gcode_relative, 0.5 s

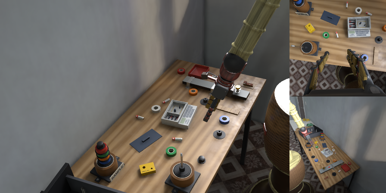R 456 59 217, 31 -6 -95, -26 -97 -2, 72. Base. Camera 489 1043 1082, 19 -77 -61, -98 -15 -11

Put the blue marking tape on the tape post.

G91 G1 X-52.4 Y-97.8 Z-34.3 A0.4 B2.3 C-14.3 S71.5
